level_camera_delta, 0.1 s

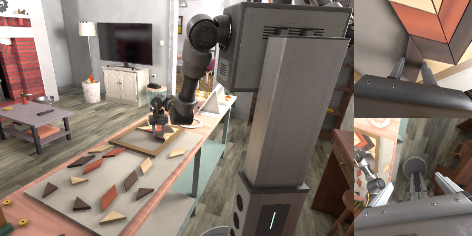R 352 71 1049, 0 100 0, 100 0 9, 110. L -94 575 1145, 0 100 0, 95 0 32, 43. Base. Camera 621, 1 38 93, 100 -4 0

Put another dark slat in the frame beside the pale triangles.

R500500500 L501500500500500500513 B500500500
